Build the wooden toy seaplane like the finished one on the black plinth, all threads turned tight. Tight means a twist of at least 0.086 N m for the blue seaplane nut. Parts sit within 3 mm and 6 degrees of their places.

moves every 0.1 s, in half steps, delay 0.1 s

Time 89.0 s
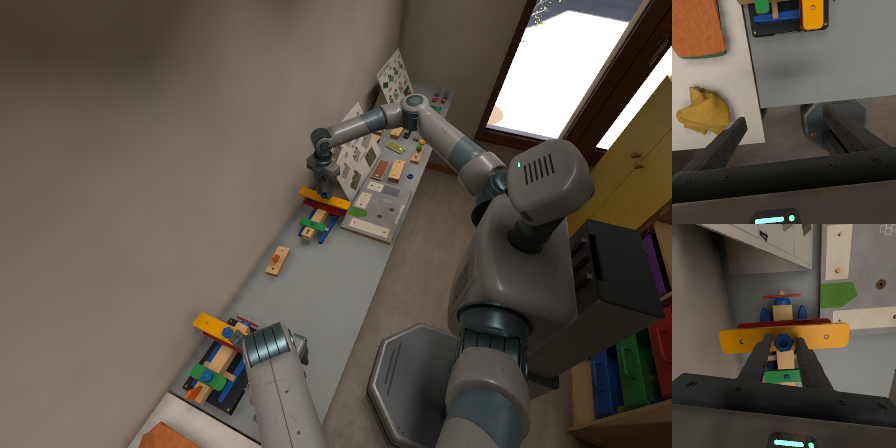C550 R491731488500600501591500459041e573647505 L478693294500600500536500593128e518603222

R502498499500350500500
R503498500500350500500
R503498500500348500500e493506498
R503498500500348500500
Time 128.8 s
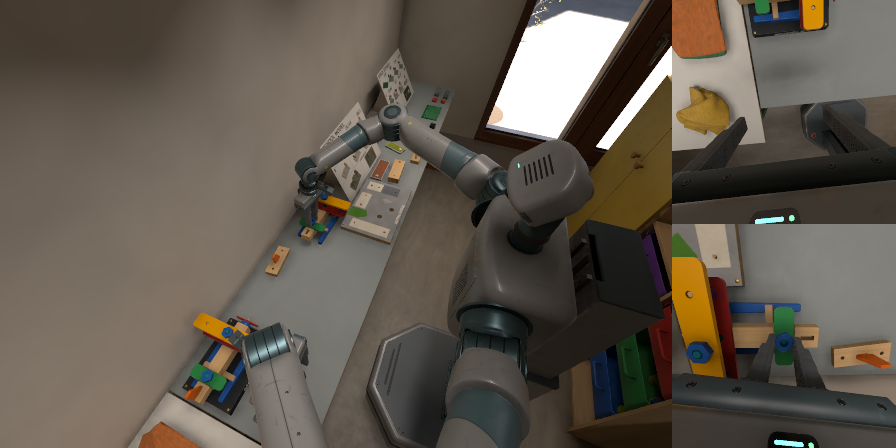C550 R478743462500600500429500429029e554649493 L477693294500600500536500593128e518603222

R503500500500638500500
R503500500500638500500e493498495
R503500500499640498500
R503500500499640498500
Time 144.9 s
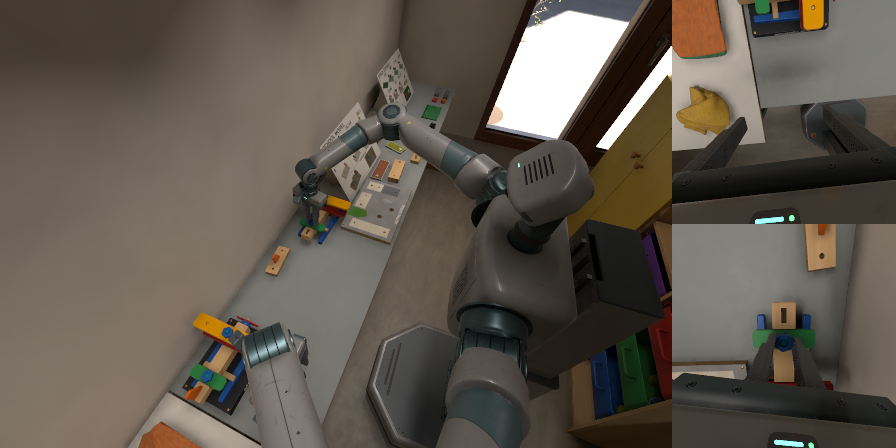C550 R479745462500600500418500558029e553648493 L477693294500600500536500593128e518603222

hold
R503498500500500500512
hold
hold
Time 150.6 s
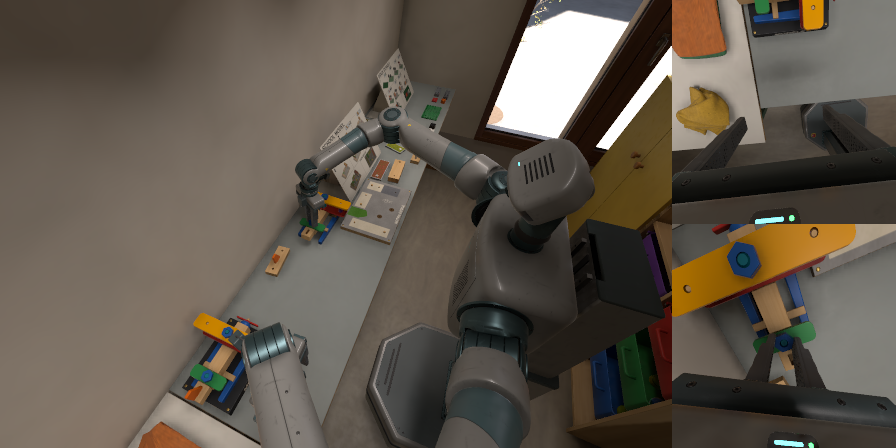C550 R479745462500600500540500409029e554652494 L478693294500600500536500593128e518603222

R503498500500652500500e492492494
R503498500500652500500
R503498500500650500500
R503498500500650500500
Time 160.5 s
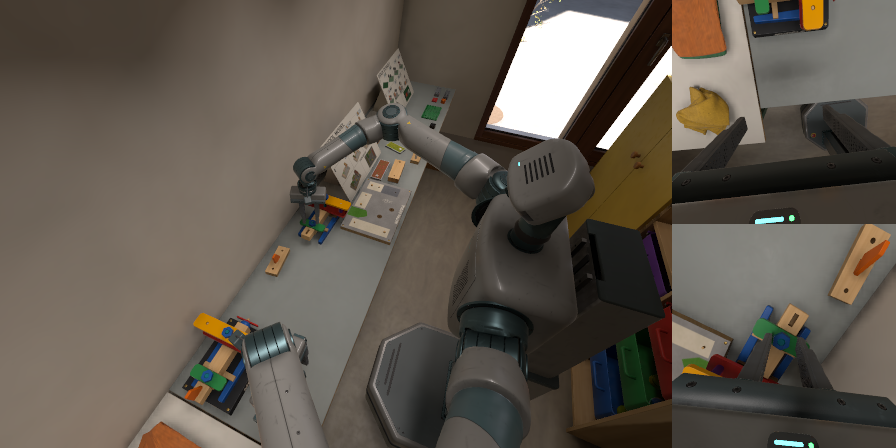C550 R476740458500600500400500508041e549647489 L478693294500600500536500593128e518603222

R422486401500520500500
R419492398500520500500
R418494397500518503500
R418494397500518503500
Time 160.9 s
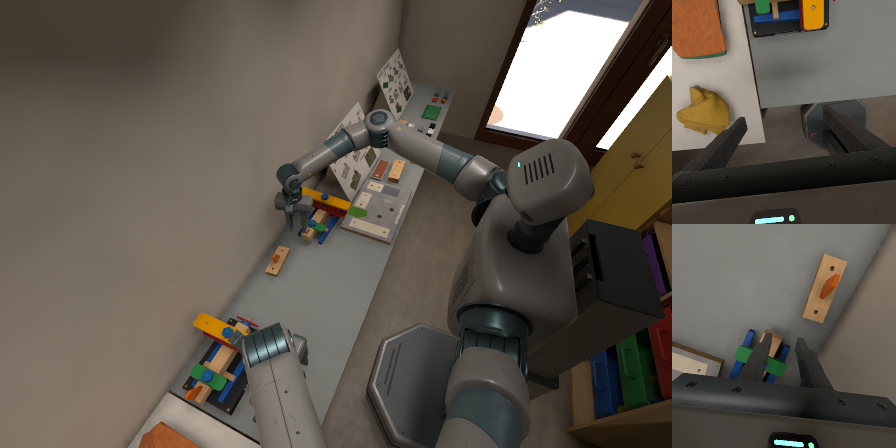C550 R463738443501600500402501519041e536648475 L477693294500600500536500593128e518603222

R424502404500518503500
R436512418501516502500
R452526441
R472536464500506503500
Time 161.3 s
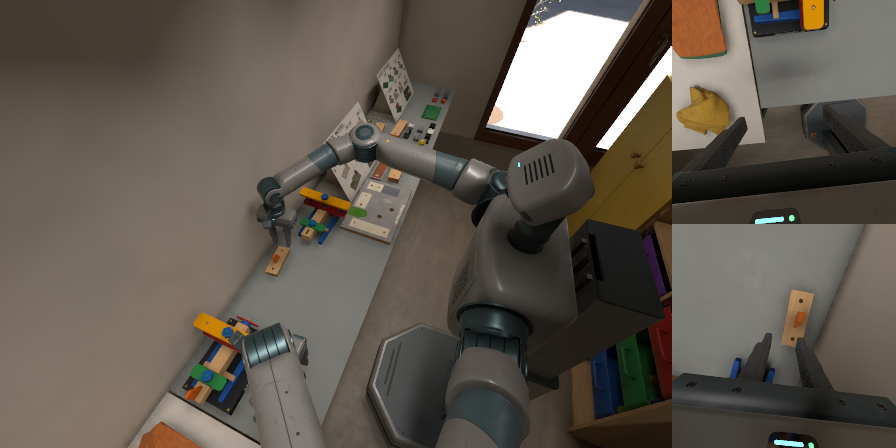C550 R450739427501600500404501528041e525652460 L477693293500600500536500593128e518603222

R487532485
R498522494
hold
R503500500500500500500
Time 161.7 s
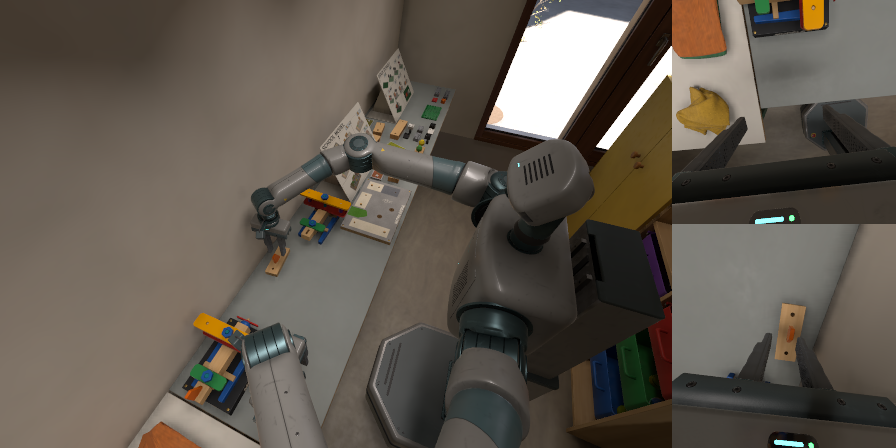C550 R448744424500600500405500530041e524655457 L477693294500600500536500593128e518602222

R503498500
hold
hold
hold
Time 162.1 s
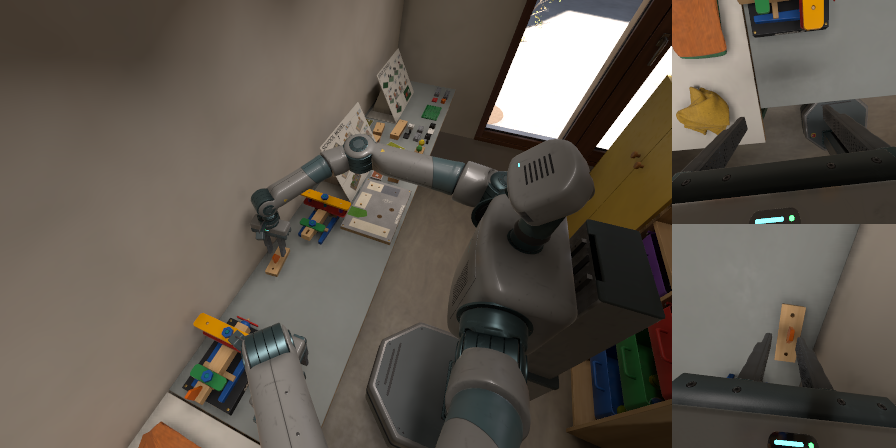C550 R448744424500600500405500530041e524655457 L477693294500600500536500593128e518603222

hold
R503496503
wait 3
R504508502500500500509
R504520502
R504536502
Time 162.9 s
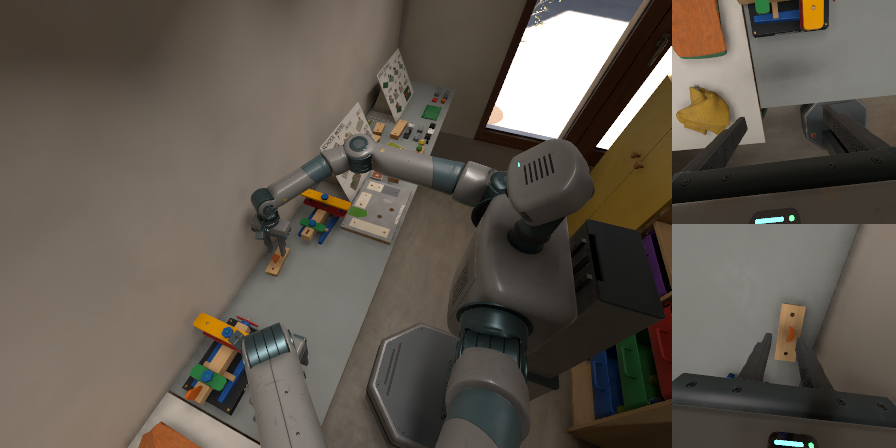C550 R448744424500600500405500530050e524655457 L477693294500600500536500593128e518603222

R503546503
R503546500
R503540500
R503530500
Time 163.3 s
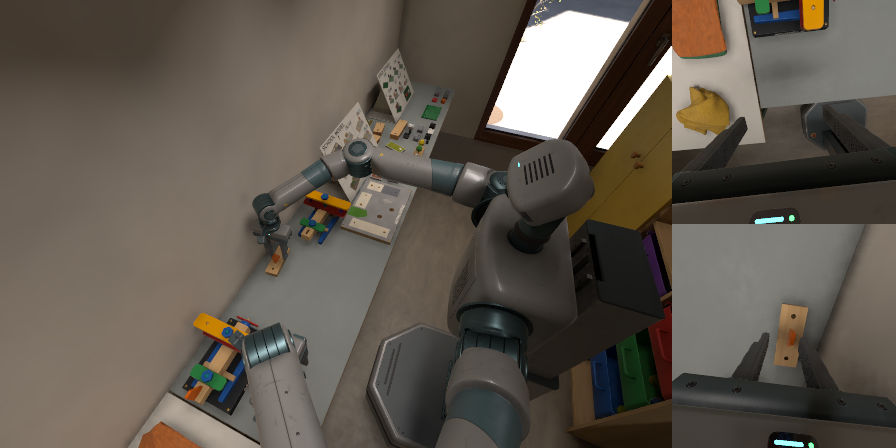C550 R448752425500600500405500530050e523660456 L477693294500600500536500593128e518603222

R503524500
hold
R503506500
hold
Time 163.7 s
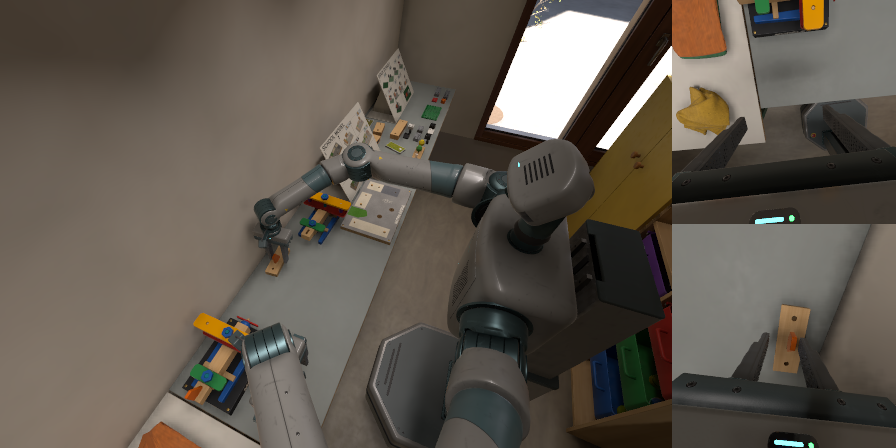C550 R448756424500600500405500530050e523662455 L477693294500600500536500593128e518603222

hold
hold
R503498500498502501460
R503498500498502501460
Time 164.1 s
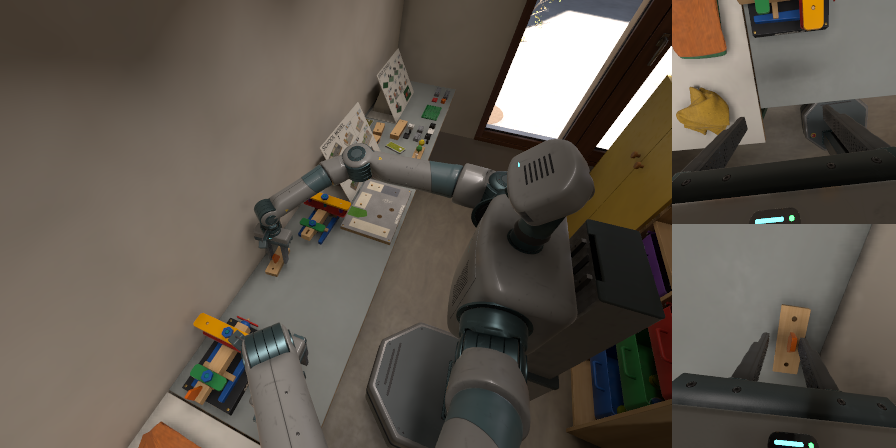C550 R448756424500600500405500530042e523662455 L477693294500600500536500593128e518603222

R503498500498500501460
R503498500500500500488
hold
hold
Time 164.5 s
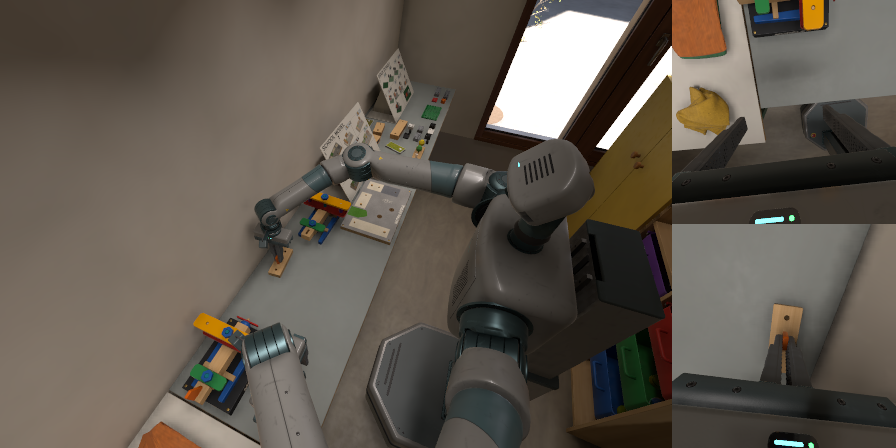C550 R448756424500600500405500530007e523662456 L477693294500600500536500593128e518603222

hold
R504486502
R504474502
R504460502e498476501
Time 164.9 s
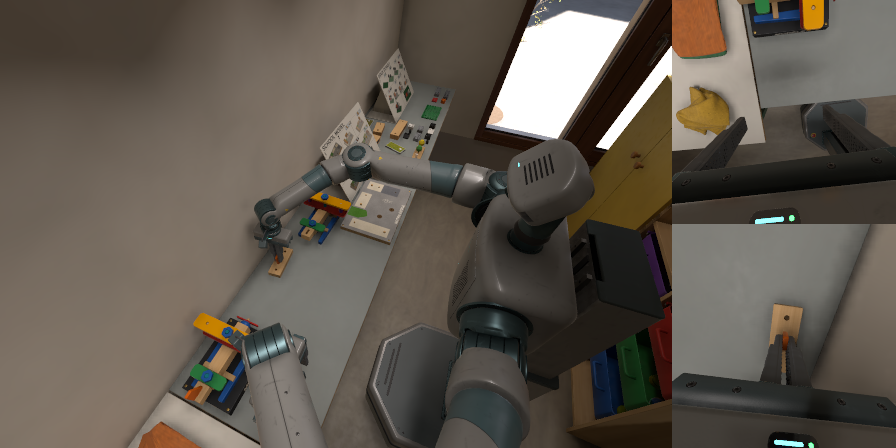C550 R448754424500600500405500531007e523661456 L477693294500600500536500593128e518603222

R508454506500502500500e504468507
R522444523500504500500
R541436542500508500500
R563432565500510500500
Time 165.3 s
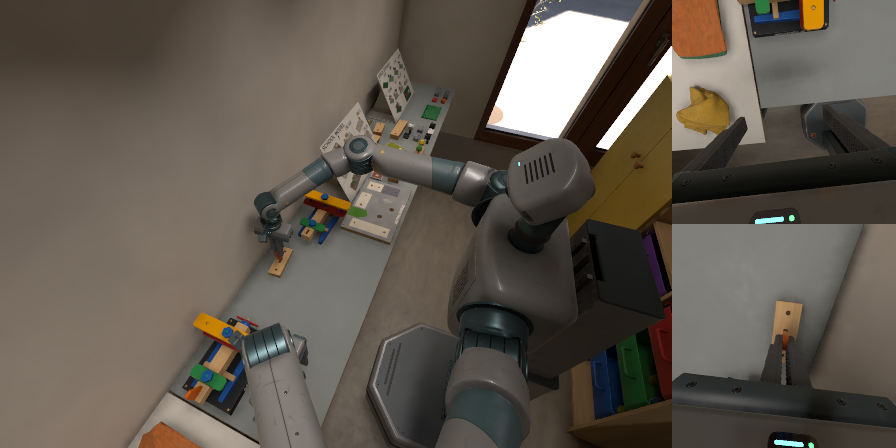C550 R450746427500600500405500532007e526654461 L477693293500600500536500593128e517602222

R580434579497512500500
R591438588499512498500
R592444590499512498500
R587456584499512498500
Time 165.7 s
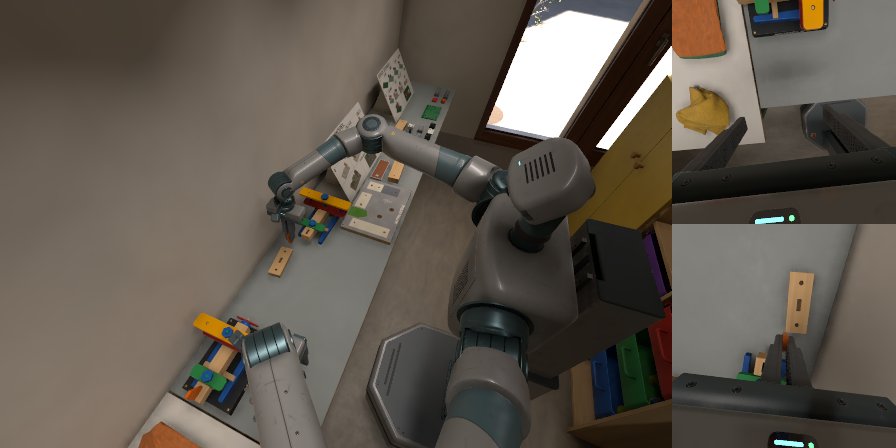C550 R463736441499600500408499539007e538646478 L478693294500600500536500593128e517602222

R575474573499510498500
R554500551499508498500
R533522533
R516524515
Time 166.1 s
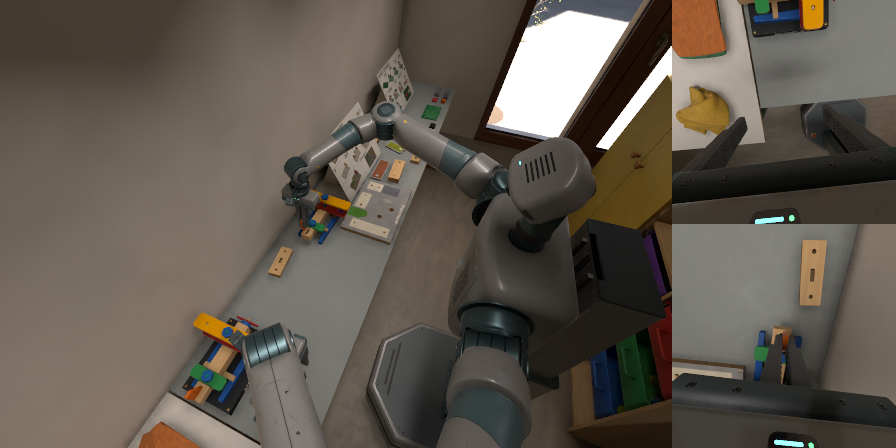C550 R473734450500600499410500543007e547644487 L478693294500600500536500593128e517602222

R508516506
hold
hold
hold
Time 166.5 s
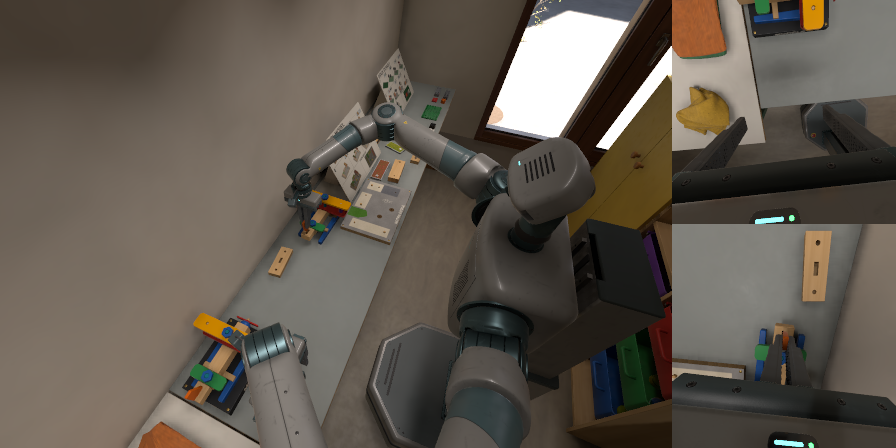C550 R473737451500600499410500544007e547645488 L477693294500600500536500593128e517602222

hold
hold
hold
R502498499
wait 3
R501500502
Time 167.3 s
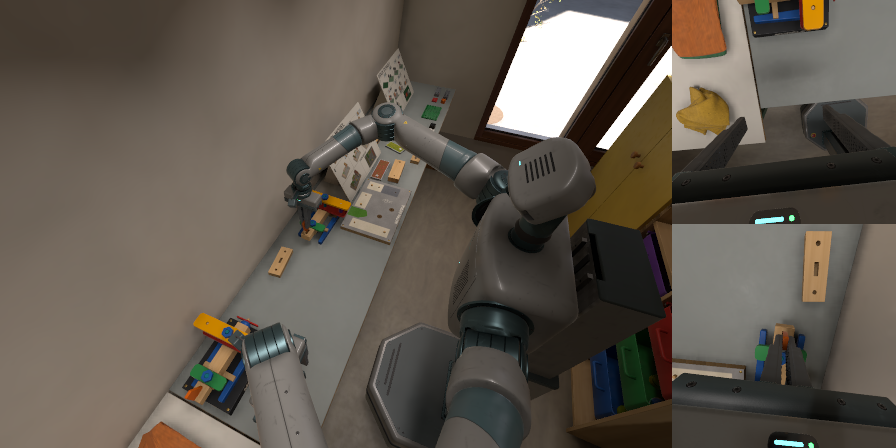C550 R473737451500600499410500544007e547645488 L477693294500600500536500593128e517602222

R501502502501502502500
R501506502
R503510500
R503512500
R503512500
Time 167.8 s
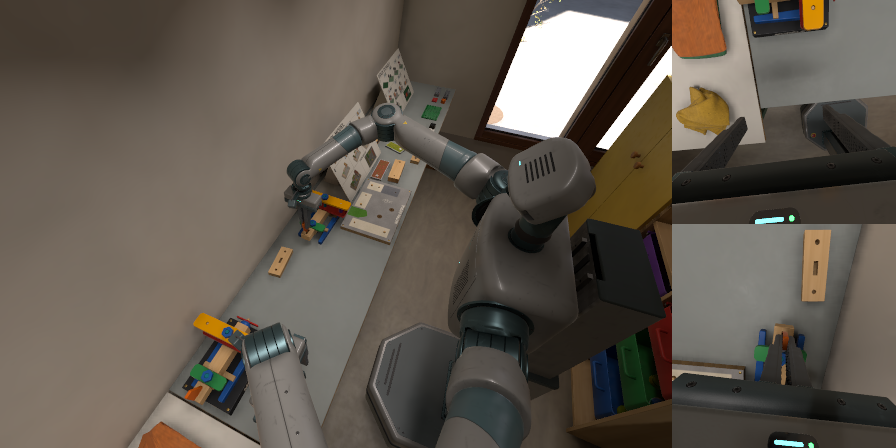C550 R473738451499600500410500544007e547646488 L477693294500600500536500593128e517602222

R503512500
R503514500
R503514500
R503514500
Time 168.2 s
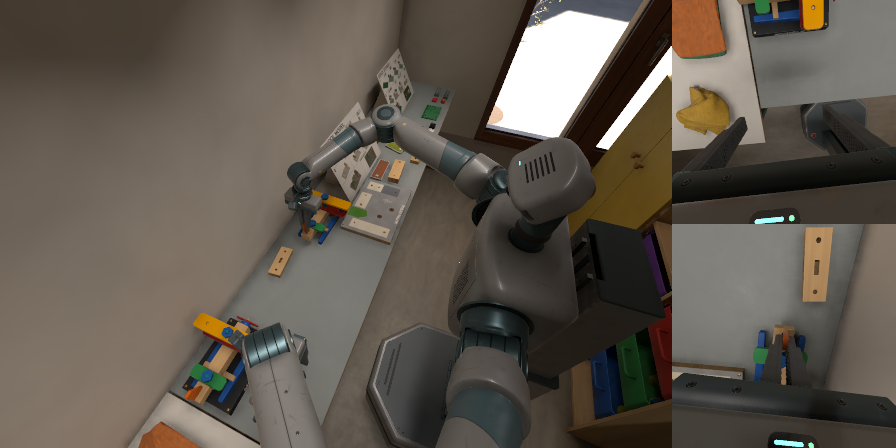C550 R473740451499600500410500544007e547648487 L477693294500600500536500593128e517602222

R501512502
R501512502
R501512502
R503512500
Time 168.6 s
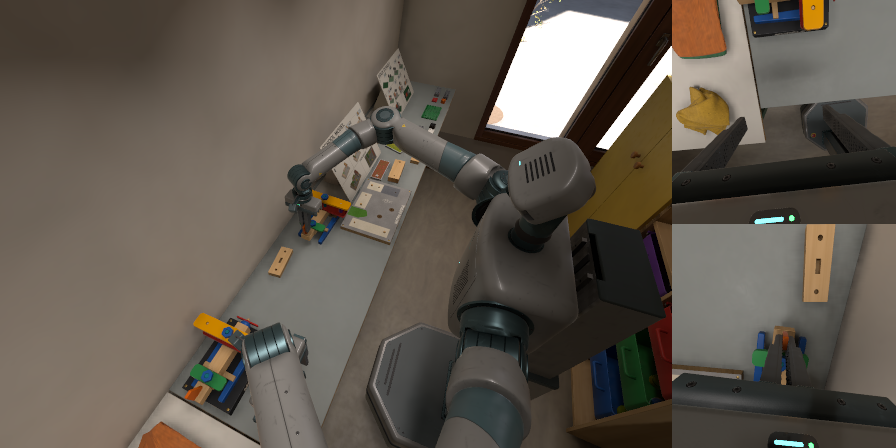C550 R473743451499600500410500544007e547649487 L477693294500600500536500593128e517602222

R503508500
hold
hold
hold
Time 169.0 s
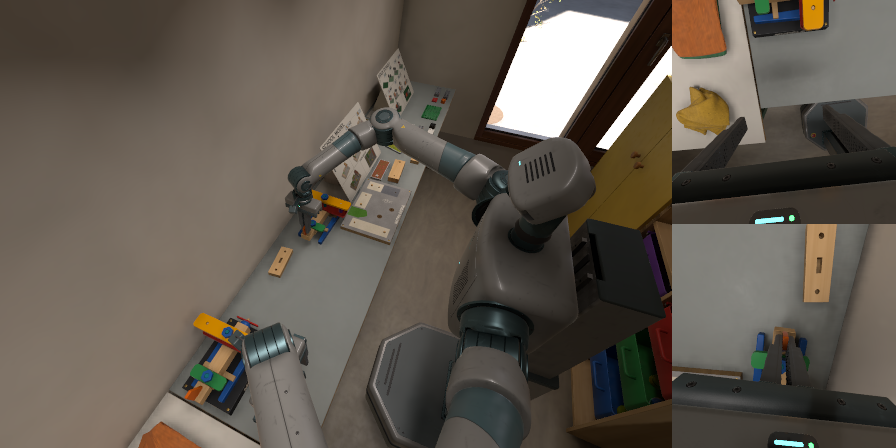C550 R473744451499600500410500544007e546650487 L477693294500600500536500593128e517602222

R503498500502500499519
hold
hold
hold
R501496502
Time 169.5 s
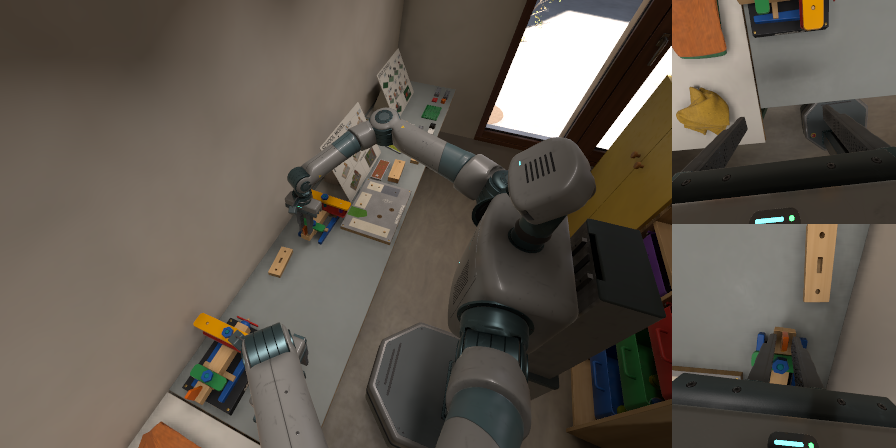C550 R473744451500600500410500544026e546650487 L477693294500600500536500593128e517602222

R501482502e502486499
R503462500
R503438500
R506418500
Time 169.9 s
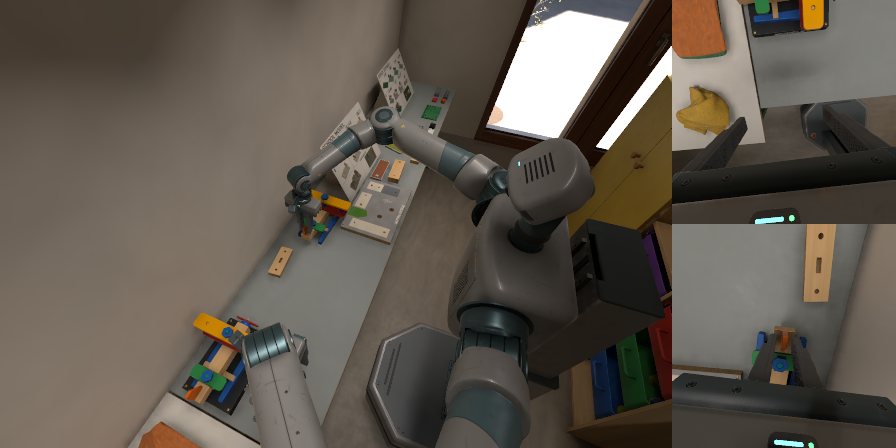C550 R473741451500600500410500544026e546646487 L477693294500600500536500593128e518603222

R512398498
R520382496
R536376490
R554382486
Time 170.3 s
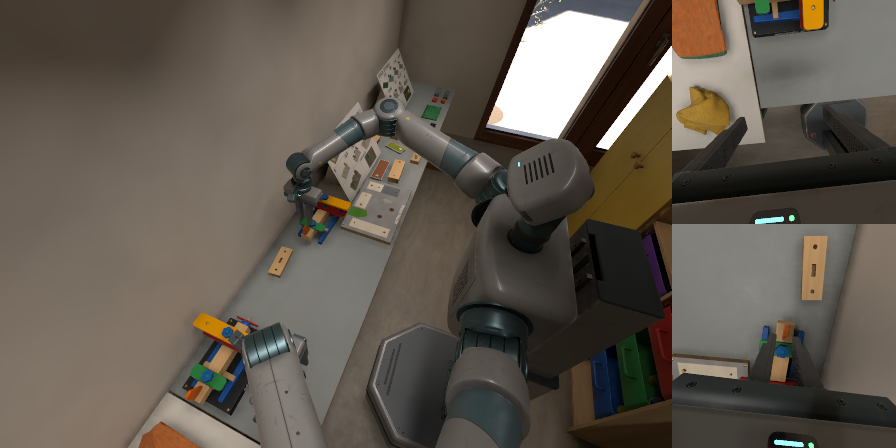C550 R475725451500600501410499544026e550637489 L477693294500600500536500593128e518603222

R565404481
R568430482e544454521
R555472485
R536506490
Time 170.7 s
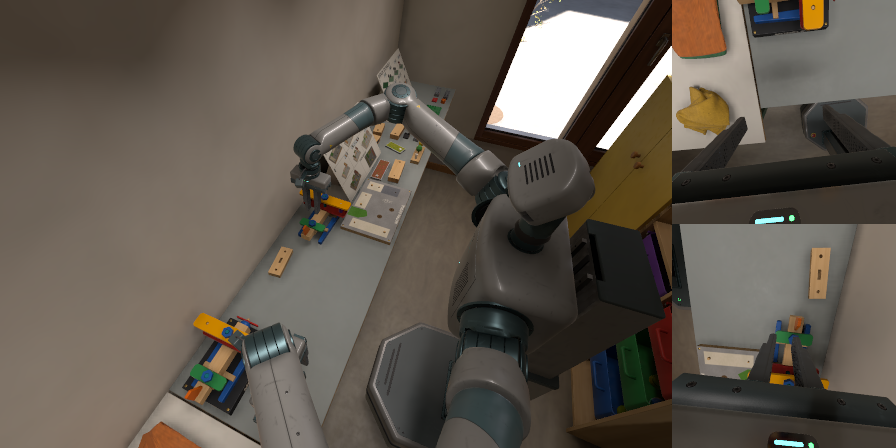C550 R485710448499600501410499544026e557628492 L478693294500600500536500593128e518603222

R519520494499500498500
hold
hold
hold
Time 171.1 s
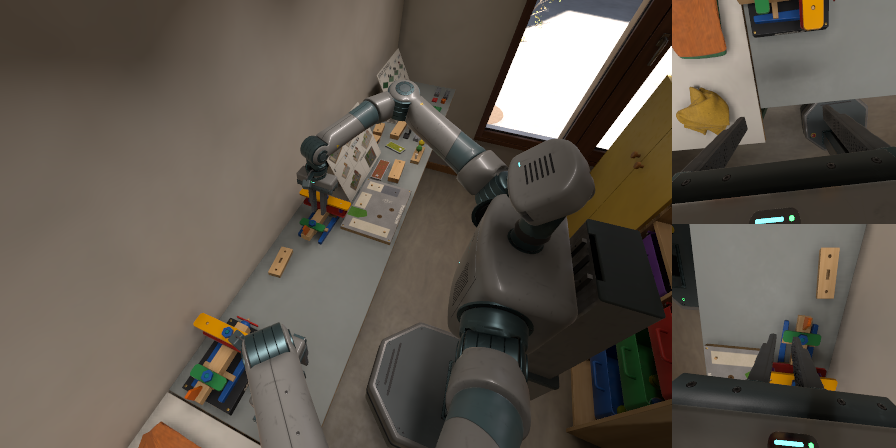C550 R488712447500600500410500544026e558629493 L477693294500600500536500593128e518603222

hold
hold
hold
hold
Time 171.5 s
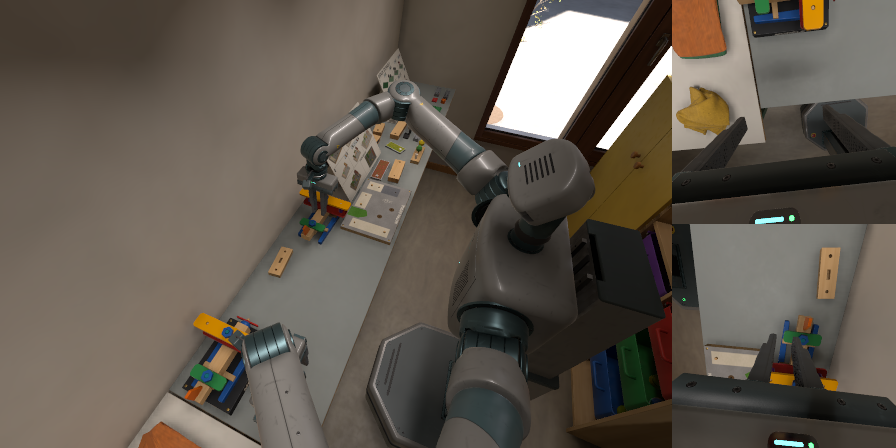C550 R488712447500600500410500544026e558629493 L478693294500600500536500593128e518603222

hold
hold
hold
hold
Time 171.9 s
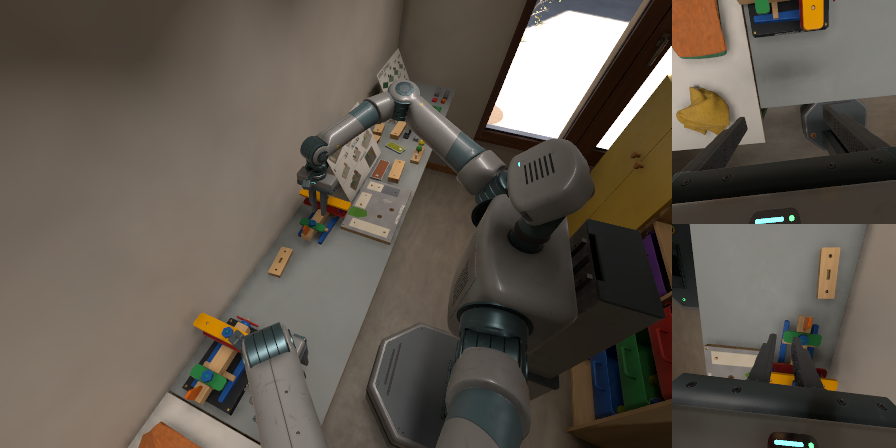C550 R488712447500600500410500544026e558629493 L477693294500600500536500593128e518603222

hold
hold
hold
hold
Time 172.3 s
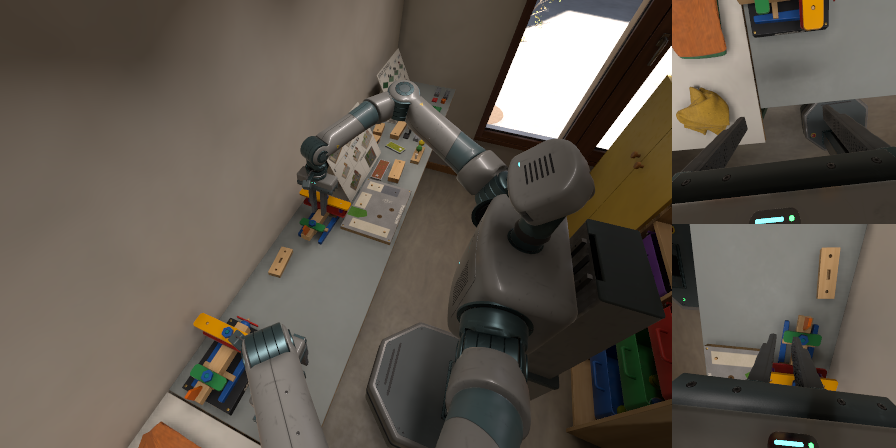C550 R488712447500600500410500544026e558629493 L478693294500600500536500593128e518603222

done
